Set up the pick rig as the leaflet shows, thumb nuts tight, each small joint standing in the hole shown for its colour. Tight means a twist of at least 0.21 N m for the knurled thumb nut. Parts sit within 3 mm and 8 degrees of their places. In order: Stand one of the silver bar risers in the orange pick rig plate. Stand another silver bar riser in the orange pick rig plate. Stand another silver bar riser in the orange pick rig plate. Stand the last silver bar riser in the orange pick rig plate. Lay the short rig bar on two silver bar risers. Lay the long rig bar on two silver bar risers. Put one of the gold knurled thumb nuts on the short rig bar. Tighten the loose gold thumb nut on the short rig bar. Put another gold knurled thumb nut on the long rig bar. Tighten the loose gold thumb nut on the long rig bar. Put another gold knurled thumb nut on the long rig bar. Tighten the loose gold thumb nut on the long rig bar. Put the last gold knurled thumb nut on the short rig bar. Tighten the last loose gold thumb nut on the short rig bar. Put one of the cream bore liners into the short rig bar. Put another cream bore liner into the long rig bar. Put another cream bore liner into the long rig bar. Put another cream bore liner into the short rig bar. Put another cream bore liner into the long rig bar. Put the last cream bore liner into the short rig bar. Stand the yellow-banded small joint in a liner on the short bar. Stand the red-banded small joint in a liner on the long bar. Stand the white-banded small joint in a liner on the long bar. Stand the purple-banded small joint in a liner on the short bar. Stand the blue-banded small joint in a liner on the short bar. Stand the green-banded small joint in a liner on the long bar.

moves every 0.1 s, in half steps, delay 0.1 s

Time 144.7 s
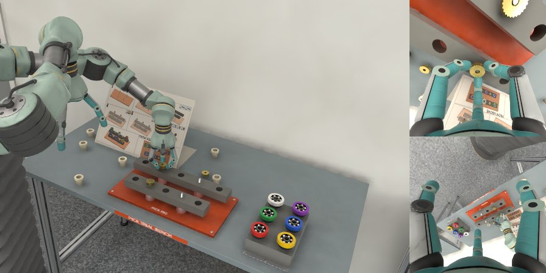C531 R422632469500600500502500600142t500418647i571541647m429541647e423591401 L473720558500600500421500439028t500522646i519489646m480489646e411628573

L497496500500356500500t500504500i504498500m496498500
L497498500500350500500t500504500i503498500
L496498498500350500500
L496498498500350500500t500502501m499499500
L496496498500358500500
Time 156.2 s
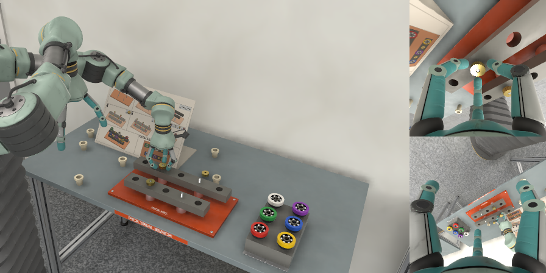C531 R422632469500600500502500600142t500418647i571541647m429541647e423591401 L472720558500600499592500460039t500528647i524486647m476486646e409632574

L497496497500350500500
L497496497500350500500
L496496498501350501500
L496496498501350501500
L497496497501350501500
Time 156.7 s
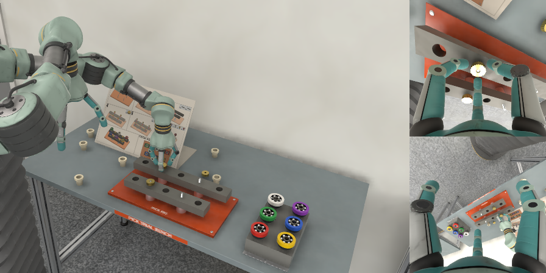C531 R422632469500600500502500600142t500418647i571541647m429541647e423591401 L472720558500600500576500565040t500528647i524486647m476486646e408634575

L497496497501350499500
L497496497501348499500
L496496498501350499500t500498500i498501500m502501500
L497496497500350500500t500496499i495503499m504502499e506508489
L497496497500350500500t500497500i497502500m502501500
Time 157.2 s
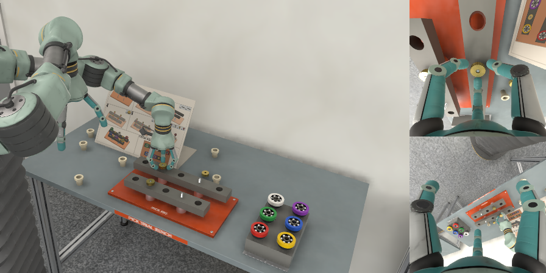C531 R422632469500600500502500600142t500418647i571541647m429541647e423591401 L472720558500600500474500597036t500526647i523487646m477487646e408636575

L497496497500350500500t500495500i496502500m503502500
L497496497500366500500i497502501m503501501
L496496498500448500500t500495500i496502500m503502501
L496496498500544500500t500496500i496502500m503502500
L496496498500620500500t500498499i497502498m503502498
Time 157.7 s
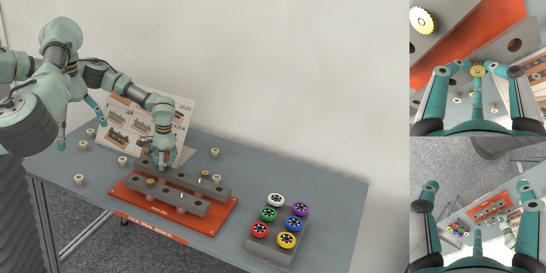C531 R422632469500600500502500600142t500418647i571541647m429541647e423591401 L472720558499600500421499561027t500521647i518489647m480489647e408637575

L497496497500646500500t500494497i492505496m510505496
L497496497500650500500t500489494i486509492m515507492
L497496497500650500500t500487494i484510491m518508491
L497494497499652499500
L497494497499652499500i485510492
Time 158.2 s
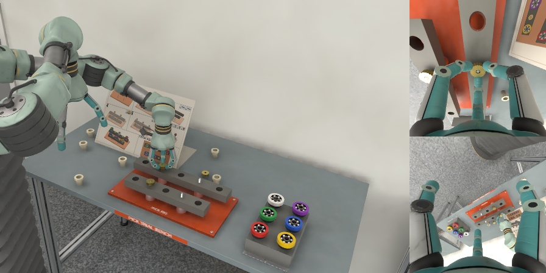C531 R422632469500600500502500600142t500418647i571541647m429541647e423591401 L472720558500600500507500600023t500520646i516490646m481490646e408635574

L497494497500652500500
L496494496500650500500
L496494496500650500500
L496494496500650500500
L496494496500650500500
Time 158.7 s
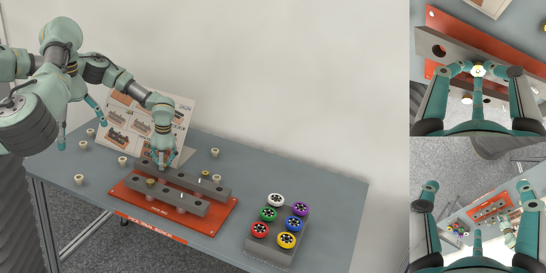C531 R422632469500600500502500600142t500418647i571541647m429541647e423591401 L473720558500600500597500526023t500520646i517491646m482490646e409632574

L496494496500652500500
L494494497499652499500
L494494497499650499500
L494494497500650500500
L494494497500650500500
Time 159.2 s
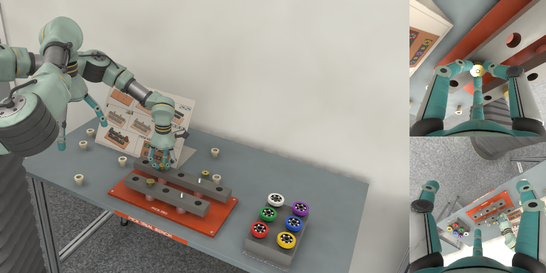C531 R422632469500600500502500600142t500418647i571541647m429541647e423591401 L473720558501600499573499432023t500520646i517491646m482490646e410631574

L494494497500652500500m515507492
L494494497500650500500
L494494497500650500500
L494494497500650500500t500491496i488507494m512505495
L496492498500650500500t500497499i496503498m504502498
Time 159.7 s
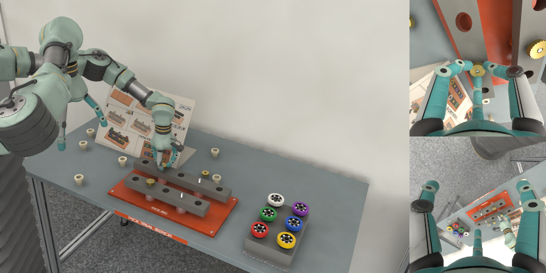C531 R422632469500600500502500600142t500418647i571541647m429541647e423591401 L473720558500600499459499409023t500519646i517491646m483489646e410629574

L496492498500634500500t500501500i501500500m499500500
L496494498500552500500t500502500i502499500m498499500
L496494498500456500500t500503500i503499500m498499500
L496496498501380501500t500504500i503499500m497498500
L496496498501354501500t500505500i504497500m496498500
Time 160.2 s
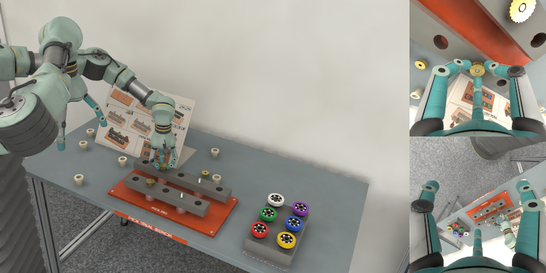C531 R422632469500600500502500600142t500418647i571541647m429541647e423591401 L472720558500600499440499420031t500523646i521489647m480488646e411629573

L496498498500350500500t500505500
L497496497501350499500
L496498498501350499500
L496496498500348500500
L496496498500348500500
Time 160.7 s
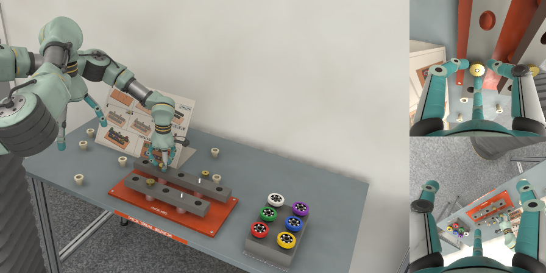C531 R422632469500600500502500600142t500418647i571541647m429541647e423591401 L472720558500600500546500411039t500528646i524486647m476486646e410630574

L496496498500350500500
L497496497500350500500
L497496497500350500500
L497496497500350500500
L496496498500350500500
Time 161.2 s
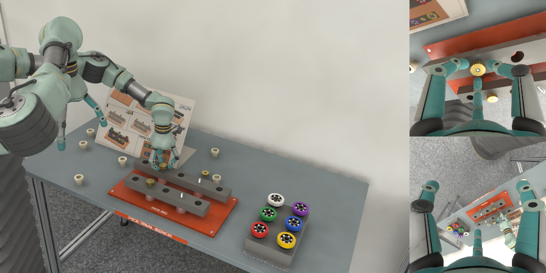C531 R422632469500600500502500600142t500418647i571541647m429541647e423591401 L472720558500600499600500504039t500528646i524486647m476486646e409632575

L496496498501350501500
L497496497500350500500
L497496497501350501500
L497496497501350499500
L496496498500348500500
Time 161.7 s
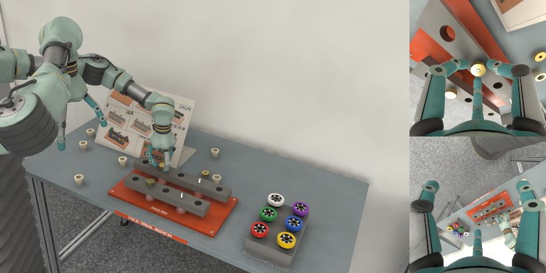C531 R422632469500600500502500600142t500418647i571541647m429541647e423591401 L472720558500600500550500586039t500528646i524486647m476486646e408634575

L496498498500348500500t500498500i498501500m502501500
L497496497500348500500t500497499i495503498m504502498e506508489
L497496497500350500500t500498500i499501500m501501500
L497496497500350500500t500497499i495503498m505503498
L496496498500358500500t500500501i501499501m499500501
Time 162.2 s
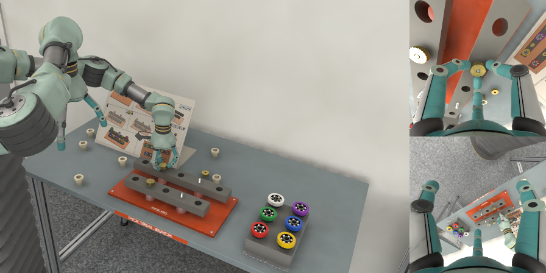C531 R422632469500600500502500600142t500418647i571541647m429541647e423591401 L472720558500600500443500582033t500525646i521488646m478488646e408636575

L497496500500400500500t500497499i495503498m504502499
L496496498500448500500t500494498i491505497m508505497
Lt500501501i502499501m499499501
Lm497498502
Li506496502m496498502
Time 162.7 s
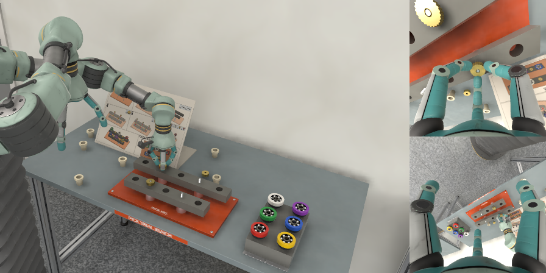C531 R422632469500600500502500600142t500418647i571541647m429541647e423591401 L472720558500600500408500540031t500524646i520489646m480488646e407638575

Li503498501
Li501499500m499500500
L499498499500520500500t500494500i495503500m505503500
L500498497500558500500
L500498497501594499500t500494500m505503500
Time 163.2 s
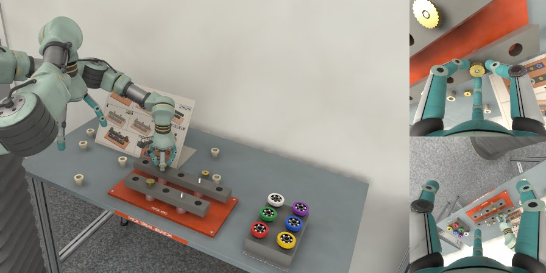C531 R422632469500600500502500600142t500418647i571541647m429541647e423591401 L472720558500600500411500545031t500523647i521488647m479488647e407638575

L500496497501612499500t500499499i498501499m502501499
L497496497500610500500t500493497i492505496m510504496
L497496497500600500500t500487494i485509492m517508491
L497496497500590500500t500484493i482511490m520509489
L497496497500584500500t500484492i482511489m520510488
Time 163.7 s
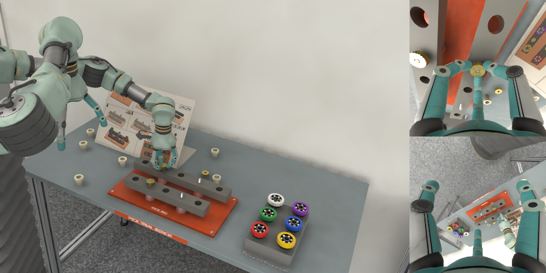C531 R422632469500600500502500600142t500418647i571541647m429541647e423591401 L473720558500600500473500596024t500520646i518490646m482491646e408636574

L497496497500582500500m519509489
L497494497500582500500
L497494497501582499500t500487494i483509491m517509491
L497494497500582500500t500489495i486508493m515508493
L496494496500582500500i485508493
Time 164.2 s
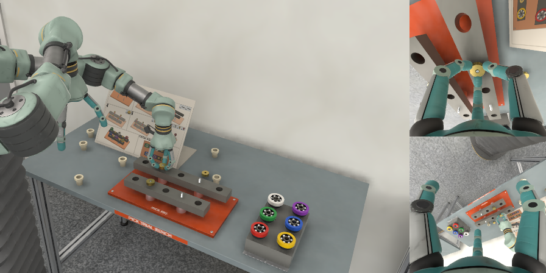C531 R422632469500600500502500600142t500418647i571541647m429541647e423591401 L473721558500600501528499596024t500519646i518490646m482490646e409635574

L497494497500582500500t500488495
L497494497500582500500m515508492
L497494497500582500500t500486494i483509491m517509491
L496494496500582500500t500488494i486508492m515507492
L496496496499582499500t500488495i486509493m516506493
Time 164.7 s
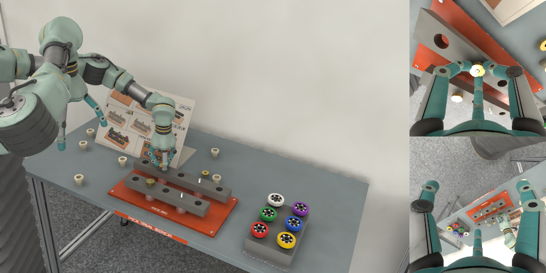C531 R422632469500600500502500600142t500418647i571541647m429541647e423591401 L473720558500600500578500563024t500519646i517489646m481492646e409633574

L496494496500582500500t500487494i485511491m518505491
L494494497500582500500t500485493i484513490m521506490
L494494497500582500500t500484492i482515488m523507488
L496494498500582500500m523506488
L496494498500582500500i483516489
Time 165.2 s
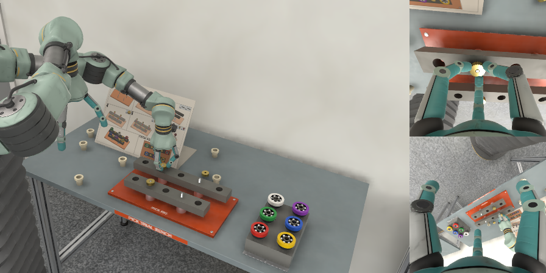C531 R422632469500600500502500600142t500418647i571541647m429541647e423591401 L473721558500600500600500500023t500519646i516488646m481493646e409632574

L496494498500582500500i484517489m523505489
L496494498500574500500
L496494498500556500500t500484492i485520488m524503488
L496494498500540500500
L496496498500500500500i487522488m525501488
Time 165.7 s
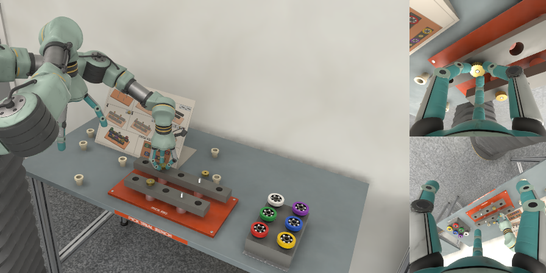C531 R422632469500600500502500600142t500418647i571541647m429541647e423591401 L473721558500600500589500454023t500519646i514486646m481495646e410631574

hold
Li488523488m526500488
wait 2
Lt500485493i486520489m524502489
L496494498t500492497i492508496m511503496
Lt500501500i500499500m500501500
